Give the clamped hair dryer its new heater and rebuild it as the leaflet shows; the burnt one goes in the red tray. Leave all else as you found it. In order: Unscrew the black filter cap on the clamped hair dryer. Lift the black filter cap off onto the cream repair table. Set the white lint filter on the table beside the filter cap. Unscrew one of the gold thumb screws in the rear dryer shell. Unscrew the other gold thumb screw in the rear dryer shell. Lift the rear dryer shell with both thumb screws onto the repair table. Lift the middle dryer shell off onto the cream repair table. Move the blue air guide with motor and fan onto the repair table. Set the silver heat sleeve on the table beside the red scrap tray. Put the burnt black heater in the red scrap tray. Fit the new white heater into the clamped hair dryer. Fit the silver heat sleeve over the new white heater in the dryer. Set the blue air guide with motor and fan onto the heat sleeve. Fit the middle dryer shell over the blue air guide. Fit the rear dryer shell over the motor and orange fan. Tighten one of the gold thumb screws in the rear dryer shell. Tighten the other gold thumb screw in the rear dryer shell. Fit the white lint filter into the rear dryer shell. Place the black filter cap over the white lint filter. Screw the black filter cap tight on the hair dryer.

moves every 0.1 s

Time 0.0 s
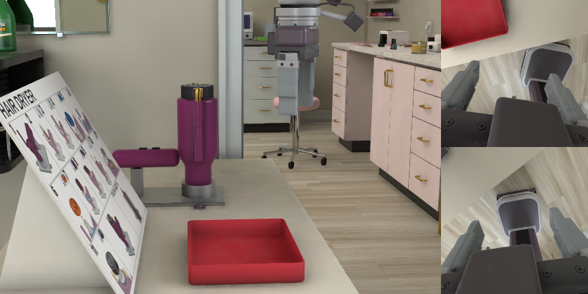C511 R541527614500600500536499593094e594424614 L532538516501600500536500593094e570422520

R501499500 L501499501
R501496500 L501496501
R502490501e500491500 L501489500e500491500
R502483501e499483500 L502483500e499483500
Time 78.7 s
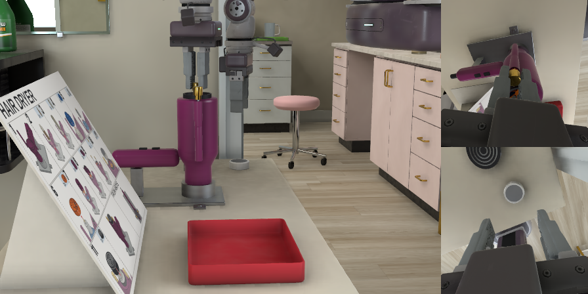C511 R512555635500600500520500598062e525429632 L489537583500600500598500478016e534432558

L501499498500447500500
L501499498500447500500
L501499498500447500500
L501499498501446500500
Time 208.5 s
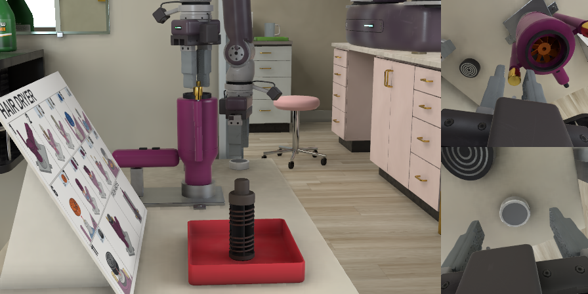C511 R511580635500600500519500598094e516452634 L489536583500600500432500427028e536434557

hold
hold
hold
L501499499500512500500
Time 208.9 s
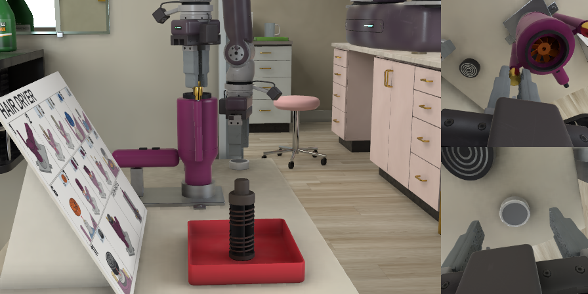C511 R511580635500600500519500598094e516452634 L488536583500600500430500429016e536434557

L501499499500534500500
L501499499500549500500
L501499499500554500500
L501499499500553500500
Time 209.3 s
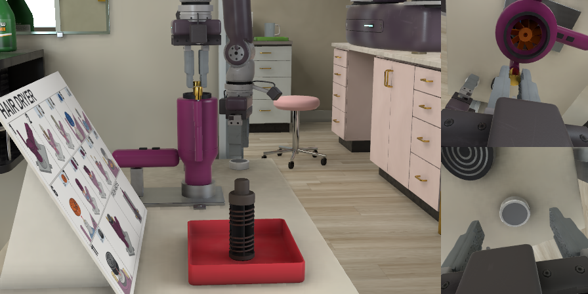C511 R511580635500600500519500598094e516452634 L489536583500600500400500494016e536434557

L501499499500553500500
L501499499500554500500
L501499499500554500500
L501499499500554500500
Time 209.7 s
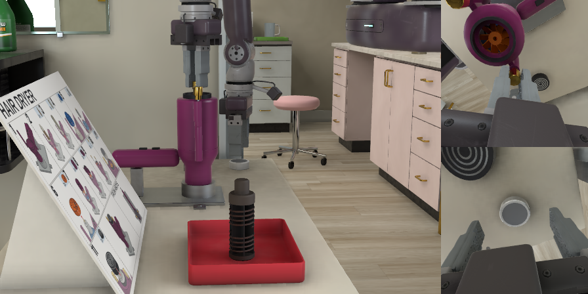C511 R511580635500600500519500598094e516452634 L489536583501600500428501569016e535434557

L501499499500554501500
L501499499500554501500
L501499499500554500500
L501499499500554500500
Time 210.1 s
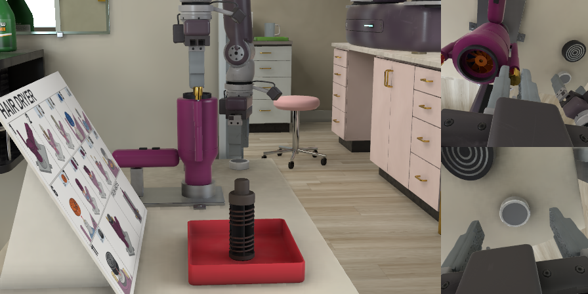C511 R511580635500600500519500598094e516452634 L489536583500600500502500600016e536434557

L501499500500554500500
L501499500500554500500
L501499500500554501500
L501499500500554501500
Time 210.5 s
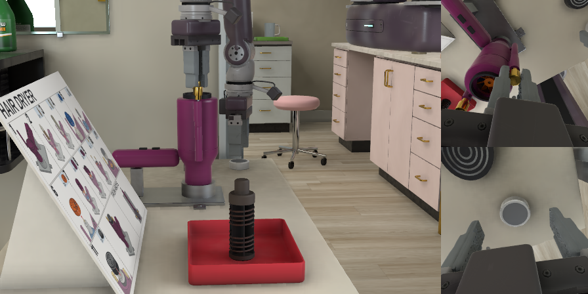C511 R511580635500600500519500598094e516452634 L489536583500600500575500566016e536434557

L501499500500554500500
L501499500500554500500
L501499500500554501500
L501499500500553501500e501503499
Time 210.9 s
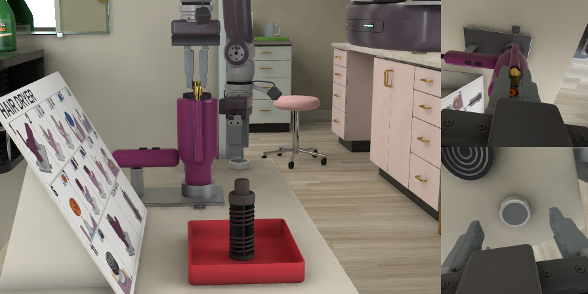C511 R511580635500600500519500598094e516452634 L489536583500600500599500490016e535434557

L501499500500554501500
L501499500500554501500
L501499500500553501500
L501499500500553501500
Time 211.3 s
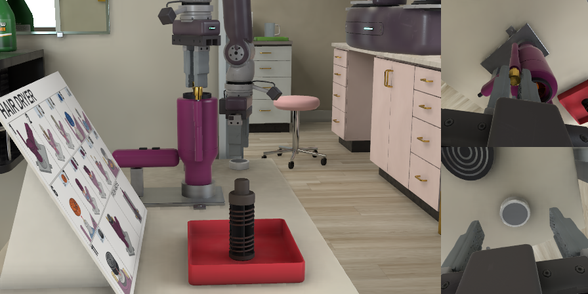C511 R511580635500600500519500598094e517452634 L488536583500600500560500420016e536434557

L501499500500554500500
L501499500500554500500
L501499500500554501500
L501499500500541500500
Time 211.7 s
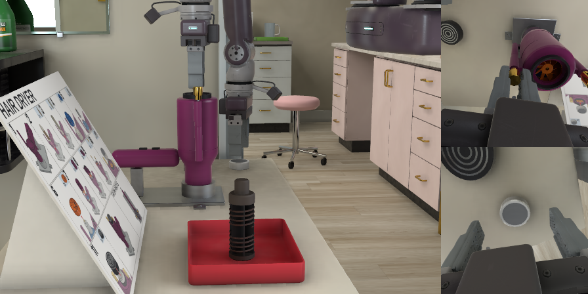C511 R511580635500600500519500598094e517452634 L488536583500600500492500400016e536434557

L501499500500519500500
hold
hold
L501499500500500500510
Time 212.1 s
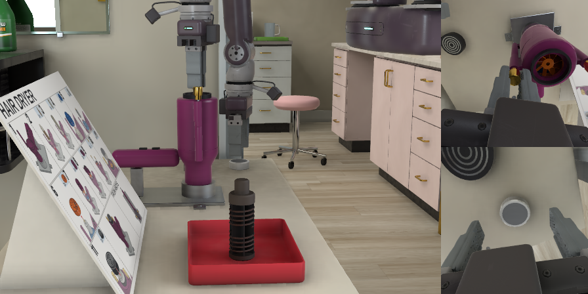C511 R511580635500600500519500598094e517453634 L488536583500600500475500403016e536434557

hold
hold
hold
L501499498501496500500
